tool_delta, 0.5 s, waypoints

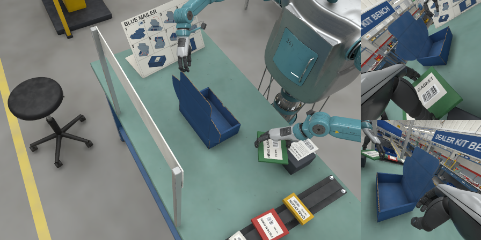R 38 953 944, 22 96 -16, -34 -8 -94, 26, tips 15 26 125, 21 67 125, 4 67 125. L 375 1010 564, -2 100 0, 99 2 -11, 96, tips 15 15 121, 21 -108 123, 4 -108 124. Base. Camera 1135, 0 83 56, 100 0 0

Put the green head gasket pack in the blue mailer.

R500500500500500500499t500500500i500500500m500500500 L575381511500501553497t498485503i499514504m500510501 B500500500
